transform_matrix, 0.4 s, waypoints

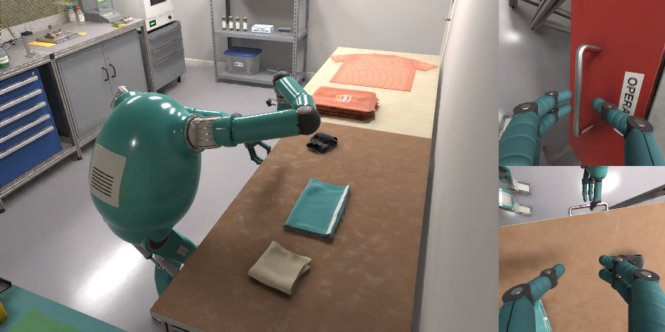R 479 -273 963, 20 3 -98, 96 17 21, 50, tips 0 -34 146, 12 33 146, -12 33 147. L 543 -114 727, 17 -61 -77, 22 -74 63, 30, tips 0 24 146, 12 -23 147, -12 -23 146. Base. Camera -775 -1134 1738, 64 55 -53, 64 -77 -3
right matrix: -0.169 0.964 0.203 0.479 0.986 0.165 0.033 -0.273 -0.001 0.206 -0.979 0.963; gripper: 0.050; thumb: 0.000 -0.034 0.146; index: 0.012 0.033 0.146; middle: -0.012 0.033 0.147
left matrix: 0.961 0.217 0.172 0.543 0.277 -0.742 -0.610 -0.114 -0.005 0.634 -0.774 0.727; gripper: 0.030; thumb: 0.000 0.024 0.146; index: 0.012 -0.023 0.147; middle: -0.012 -0.023 0.146
base: 0.000 0.000 0.000

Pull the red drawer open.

right matrix: -0.169 0.964 0.203 0.479 0.986 0.166 0.034 -0.273 -0.001 0.206 -0.979 0.963
left matrix: 0.961 0.217 0.172 0.550 0.277 -0.736 -0.618 -0.136 -0.007 0.642 -0.767 0.698; thumb: 0.000 0.025 0.145
